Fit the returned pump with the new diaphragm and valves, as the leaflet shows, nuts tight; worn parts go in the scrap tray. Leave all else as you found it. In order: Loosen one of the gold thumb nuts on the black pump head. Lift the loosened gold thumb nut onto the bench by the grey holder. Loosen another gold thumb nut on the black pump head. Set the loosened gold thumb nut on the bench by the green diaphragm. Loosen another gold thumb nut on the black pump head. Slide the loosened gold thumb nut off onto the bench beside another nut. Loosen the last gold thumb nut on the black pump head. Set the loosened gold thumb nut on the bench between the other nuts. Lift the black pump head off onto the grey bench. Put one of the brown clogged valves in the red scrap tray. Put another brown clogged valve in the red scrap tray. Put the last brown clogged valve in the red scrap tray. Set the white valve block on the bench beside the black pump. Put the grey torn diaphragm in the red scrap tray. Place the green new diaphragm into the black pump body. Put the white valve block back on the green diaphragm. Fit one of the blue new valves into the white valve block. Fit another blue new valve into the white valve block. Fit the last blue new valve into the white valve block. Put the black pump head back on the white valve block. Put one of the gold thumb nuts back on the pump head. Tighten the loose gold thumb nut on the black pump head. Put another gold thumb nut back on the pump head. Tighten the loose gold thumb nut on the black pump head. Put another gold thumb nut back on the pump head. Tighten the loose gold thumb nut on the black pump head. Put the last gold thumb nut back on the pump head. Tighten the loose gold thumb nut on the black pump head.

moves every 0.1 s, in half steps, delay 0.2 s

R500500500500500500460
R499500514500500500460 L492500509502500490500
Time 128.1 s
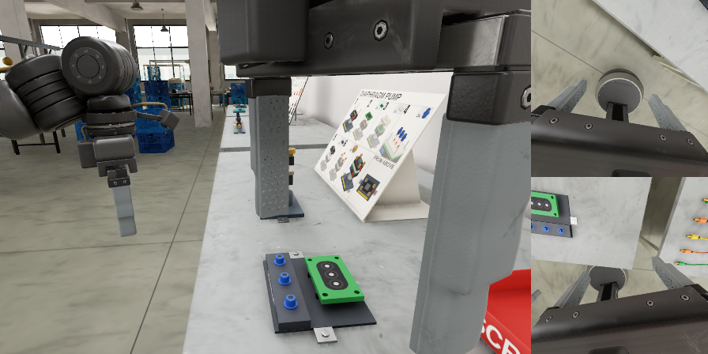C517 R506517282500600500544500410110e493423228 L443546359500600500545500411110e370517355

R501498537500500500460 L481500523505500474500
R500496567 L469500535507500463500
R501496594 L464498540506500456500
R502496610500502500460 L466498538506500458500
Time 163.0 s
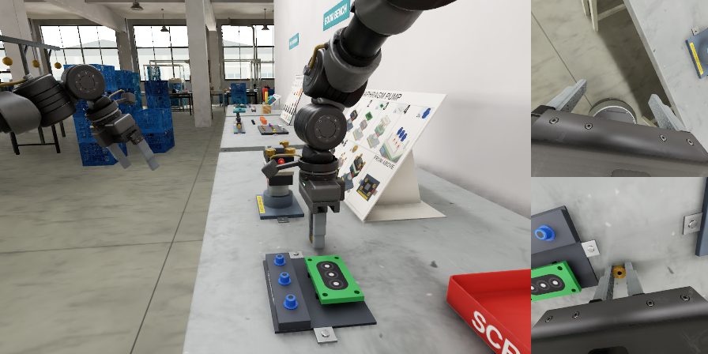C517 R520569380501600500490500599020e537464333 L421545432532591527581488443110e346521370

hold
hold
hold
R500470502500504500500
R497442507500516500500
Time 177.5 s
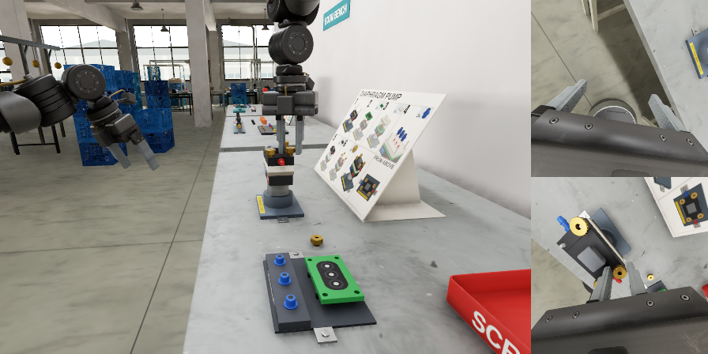C517 R510535417501600500591499458027e525443364 L421545432532591527581488443110e346521370

R500500500500532500500
hold
hold
hold
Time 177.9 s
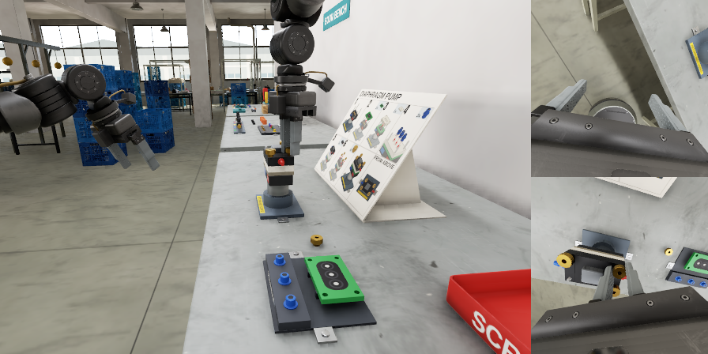C517 R510535417500600500553500415021e525446363 L421545432532591527581488443110e346521370

R500500500500450500500
R500500500500400500500
R500500500500374500500e498472510
R500500500500372500500
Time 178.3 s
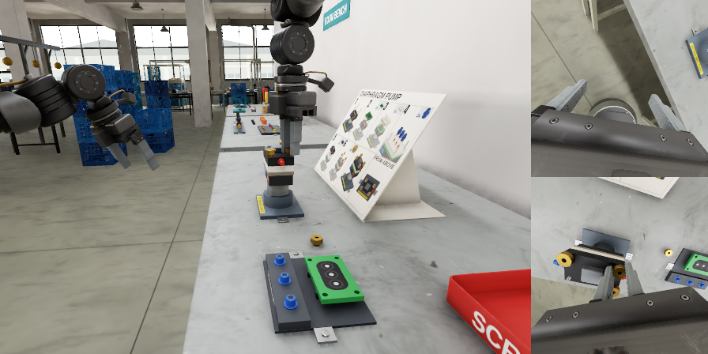C517 R510535417500600500563500422021e525445363 L421545432532591527581488443110e346521370

R500500500500372500500
R500500500500372500500
R500500500500372500500e496468509
R500500500500374500500
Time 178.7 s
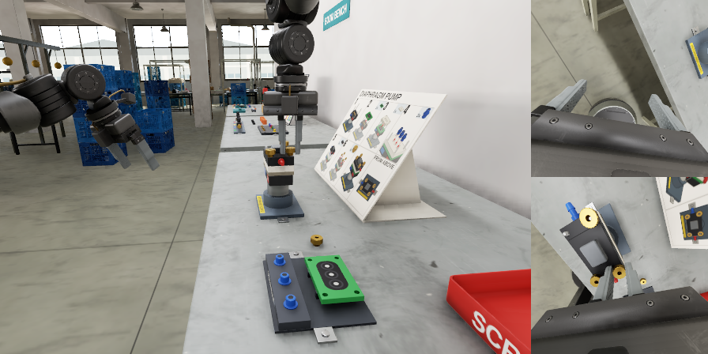C517 R510535417500600499600500500020e524440364 L421545432532591527581488443110e346521370

R500500500500374500500
R500500500500372500500e492466509
R500500500500374500500
R500500500500374500500
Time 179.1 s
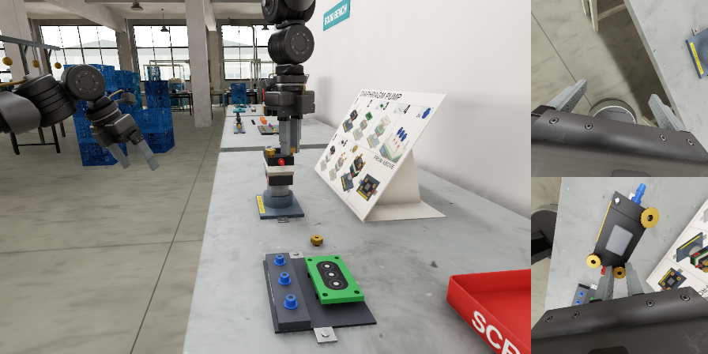C517 R510535417500600500562500578020e524434366 L421545432532591527581488443110e346521370

R500500500500374500500e495484507
R500500500500372500500e498492502
R500498500500372500500e500496500
R500498502500372500500e500498502
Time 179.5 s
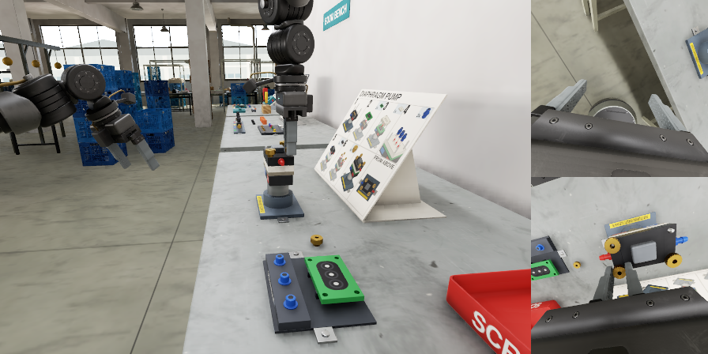C517 R510535417500600500478500598020e522429368 L421545432532591527581488443110e346521370

R500498502500374500500e500502498
R500498502500372500500e500502500
R500498502500374500500
R500498502500374500500e500498502
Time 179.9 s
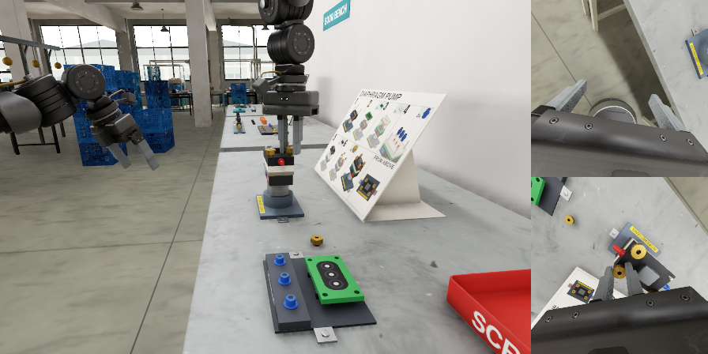C517 R510535417500600500410500543020e522428368 L421545432532591527581488443110e347521370

R500498502500372500500e502504498
R500498502500372502500e503506496
R500498502500372500500
R500498502500374500500e498498502
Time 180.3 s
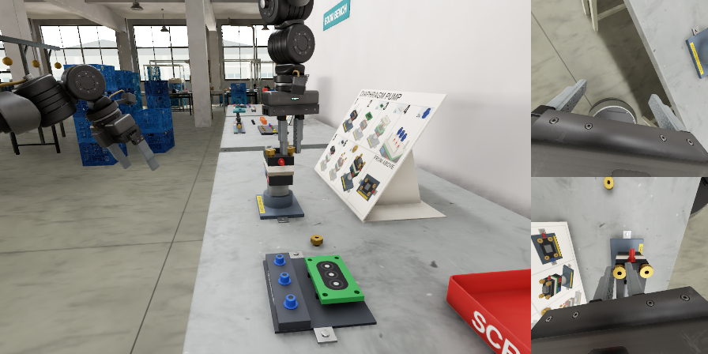C517 R510535417500600500410500457020e522428368 L421545432532591527581488443110e346521370

R500498502500372500500
R498498502500382500510
R498498500500422500506
R500498500500468500500
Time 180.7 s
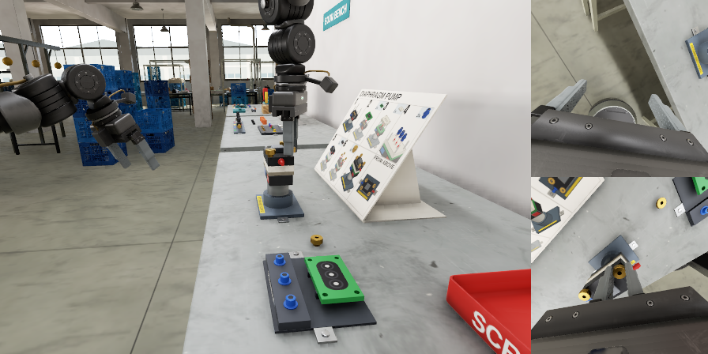C517 R510534417500600500477500403020e522427369 L421545432532591527581488443110e346521370

hold
hold
hold
R496500497500510500500
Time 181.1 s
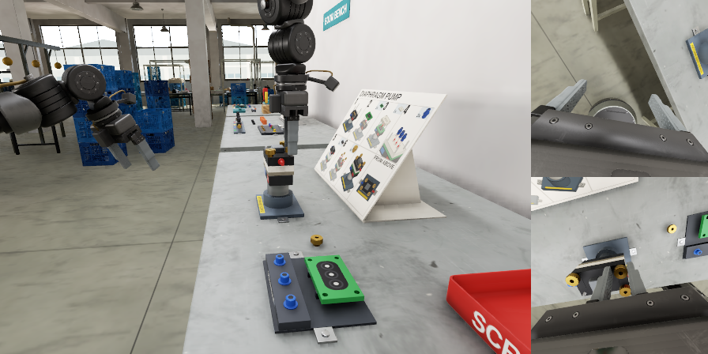C517 R511534417500600500513500401027e520425370 L421545433532591527581488443110e346521370

R496500497500550502500
R498500498500596502500
R502500498500622500500
R500500500500626500500
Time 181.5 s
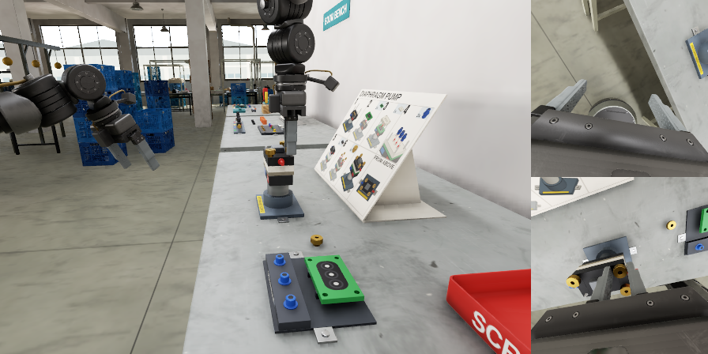C517 R510534417500600500500500400027e521426369 L421545432532591527581488443110e346521370

R500500500500626500500
R500502500500628500500
R500500500500628500500
R500500500500626500500
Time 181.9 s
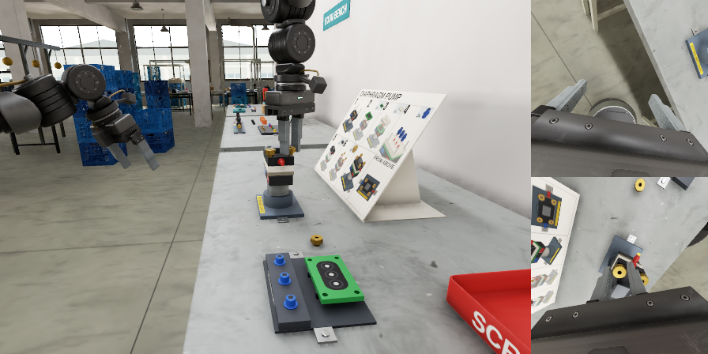C517 R510534417500600500423500436027e524432366 L421545432532591527581488443110e346521370

R500500500500626500500
R500500500500626500500
R500500500500628500500e501522494
R500500500500626500500
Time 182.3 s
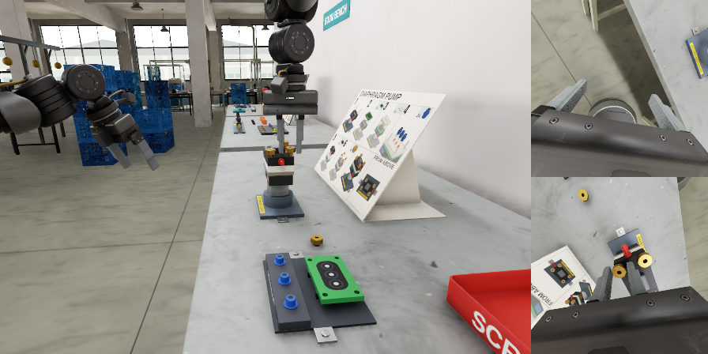C517 R510534417500600501402500521027e525439364 L421545432532591527581488443110e346521370

R500500500500626500500e498510502
R500500500500628500500e497500504
R500500500500628500500e497500504
R500500500500628500500e500496500
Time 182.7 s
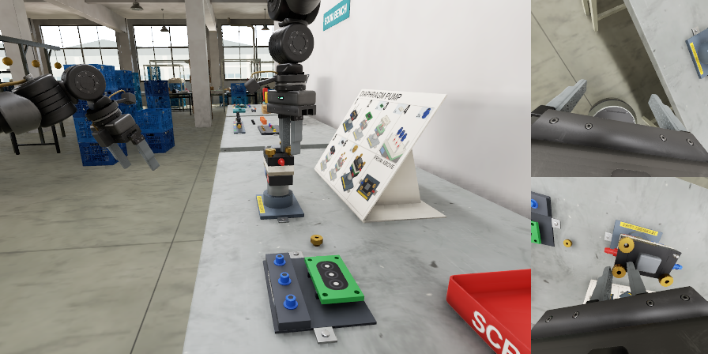C517 R510534417500600500455500589027e525443363 L421545432532591527581488443110e346521370

R498500498500628500500e500496502
R500498500500628500500e500496500
R498500500500626502500e497502504
R500500500500626502500e498506502
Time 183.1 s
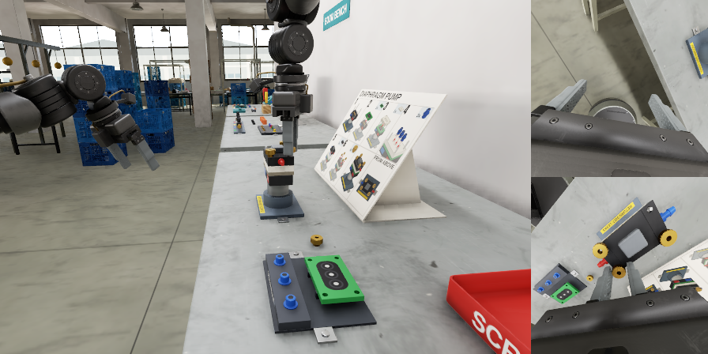C517 R510534417501600500542499591027e525442363 L421545432532591527581488443110e346521370

R500500500500628500500e500498498
R500500498500628500500e502496500
R500500500500626500500e500500500
R500500500500628500500
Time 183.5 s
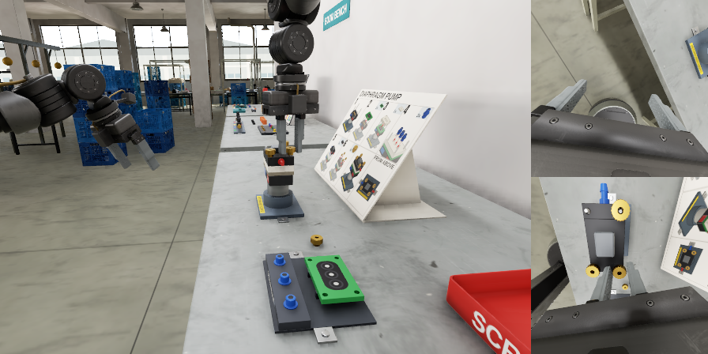C517 R510534417500600500597500524027e525442364 L421545432532591527581488443110e346521370

R500500500500628500500
R500500500500618500473
R500500500500576500500
R500500500500532500500
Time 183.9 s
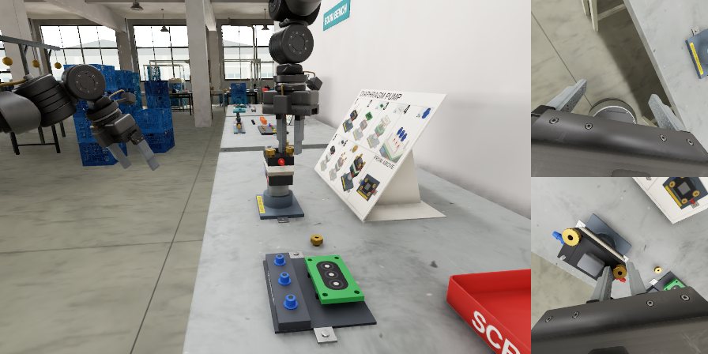C517 R510534417500600500579500438027e525445363 L421545432532591527581488443110e346521370

hold
hold
hold
R498500500500450500500e501482504
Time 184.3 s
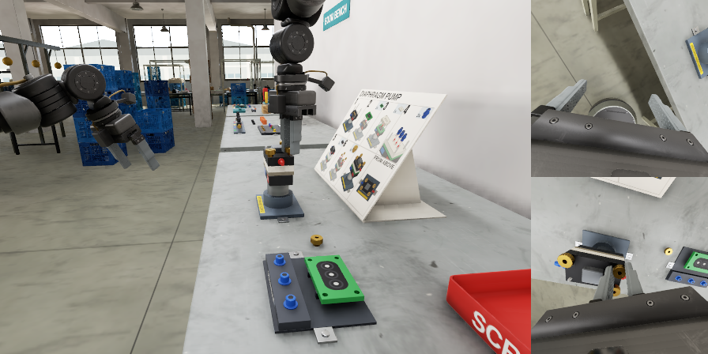C517 R510534417500600500553500415020e525447362 L421545432532591527581488443110e346521370

R498500500500400500500
R498500500500374500500
R498500500500374500500
R500500500500374500500e498470510
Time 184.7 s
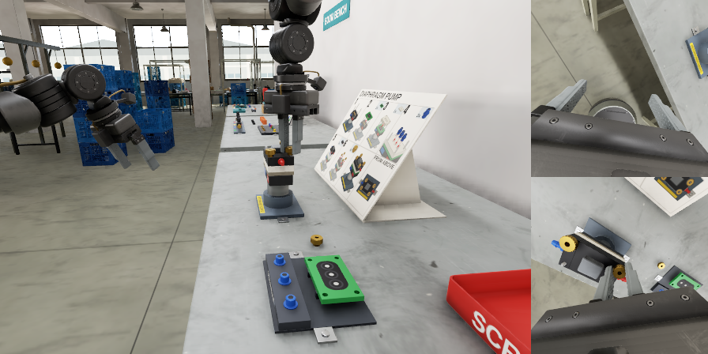C517 R510534417500600500585500447020e525444363 L421545432532591527581488443110e346521370

R500500500500374500500
R500500500500372500500
R500500500500372500500
R500500500500372500500e493466513
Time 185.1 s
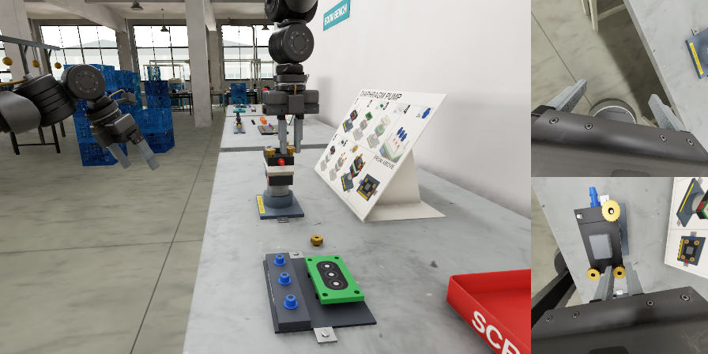C517 R510534417500600500595500533020e525439365 L421545432532591528581488443110e346521370

R500500500500372500500
R500500500500374500500
R500500500500372500500
R502500500500372500500
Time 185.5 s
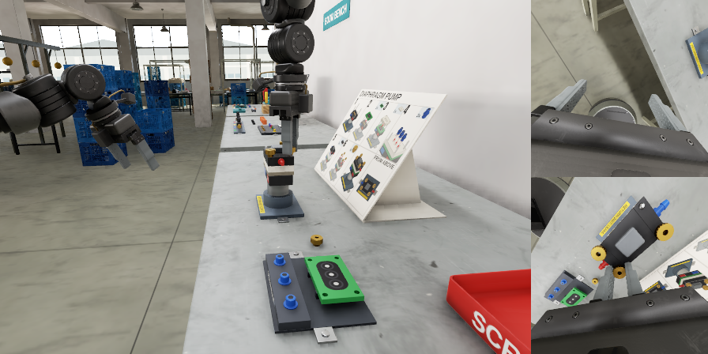C517 R510534417500600500533500594020e523433367 L421545432532591527581488443110e346521370

R502500500500372500500e495486507
R502500500500374500500e500498502
R502500502500374500500e500502502
R502502502500374500500e498502500
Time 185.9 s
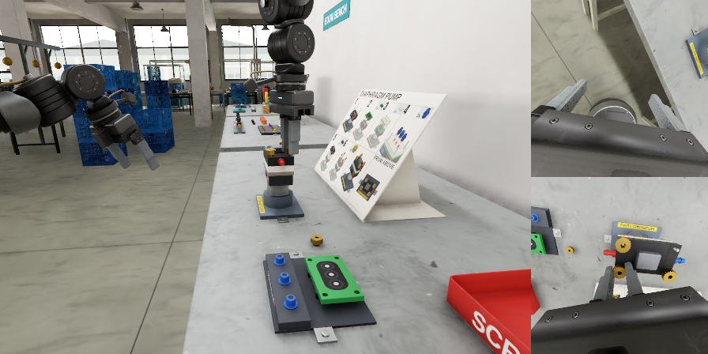C517 R510534417500600500447500585020e522428368 L421545432532591527581488443110e346521370

R500502502502372500500e500498502 Le500502500
R500502502502372500500e502500500
R500502502500374500500e498500502
R500502502500372500500e500506502
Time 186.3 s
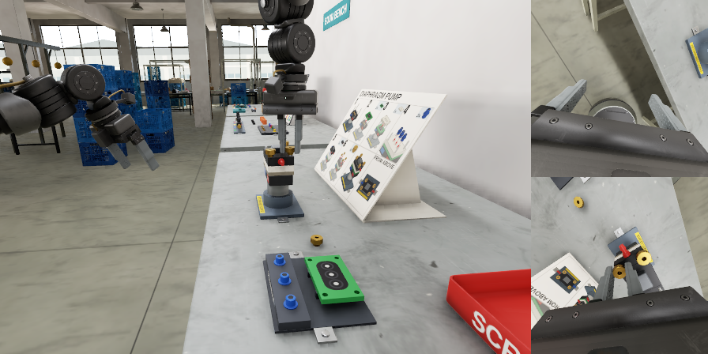C517 R510534417500600500401500511020e522428368 L421545432532591528581488443110e347522370

R500502502500372500500e500502502
R500502502500372500500e500500500 Le502504500
R500502502500374500500e500502502
R498502502500372500500
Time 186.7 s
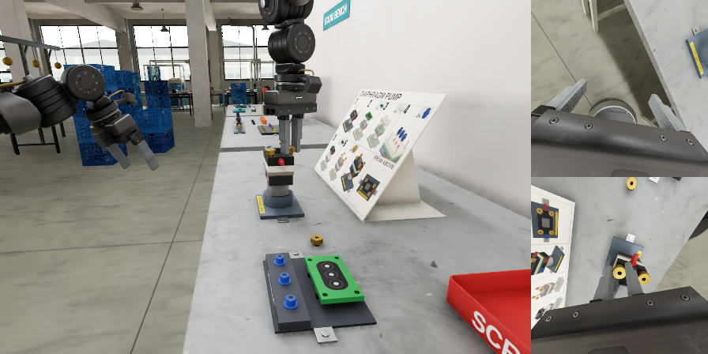C517 R510534417500600500429500430020e522428369 L421545432532591528581488443110e347522370

R498502502500380500510
R498502502500420502506
hold
R500500500500496500500
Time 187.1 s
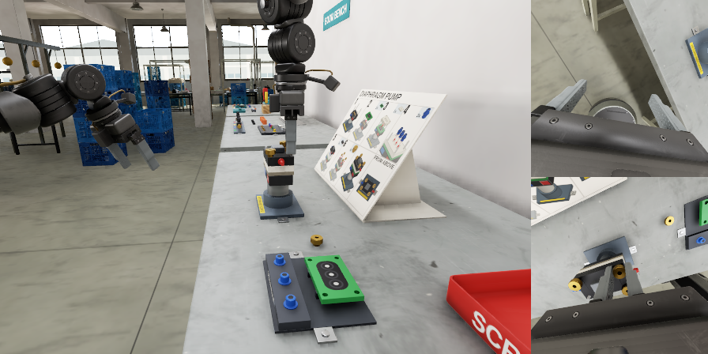C517 R510534417500600500506500400021e521426370 L421545432532591528581488443110e346521370

R502498498500508500500
R500498498500550500500
R500500498500594500500
R500502500500620500500
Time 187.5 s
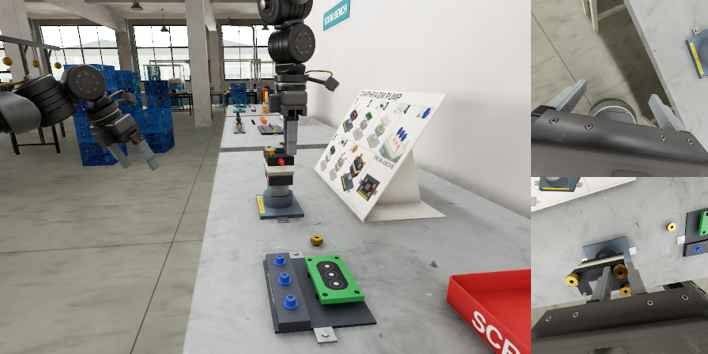C517 R510534417499600500507500400026e520425370 L421545432532591527581488443110e346521370

R500500502500624500500
R502500500500624500500
R500500500500624500500
R500500500500626500500
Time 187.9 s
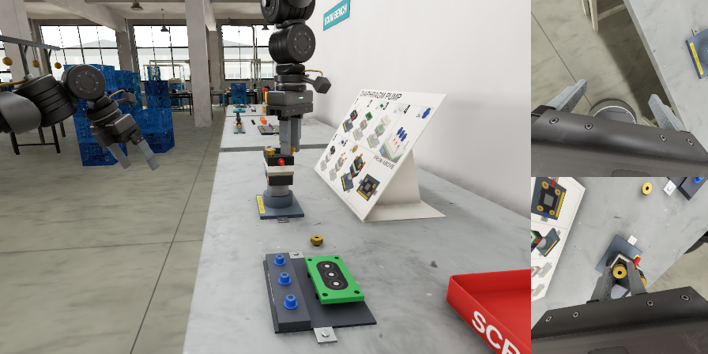C517 R510534417499600500432500427026e523431367 L421545432532591527581488443110e346521370

R500500500500624500500
R500500500498626500500
R500500500498624500500
R500500500500624500500
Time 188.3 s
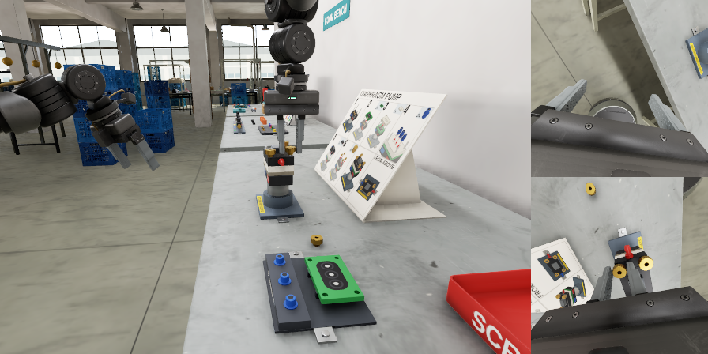C517 R510534417499600501400499506026e525437365 L421545432532591527581488443110e347521370

R498502498500624500500e501518496
R500500498500624500500e500508498
R500500500500626500500e500498502
R500500500500626500500
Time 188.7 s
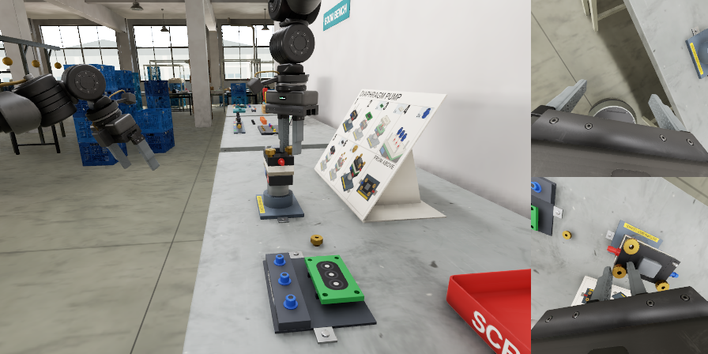C517 R510534417500600500441500581026e525442363 L421545432532591527581488443110e346521370

R498498502500624500500e497500506
R498500500498624500500e495496505
R500498500500616500474e500494502
R500500498500576500500
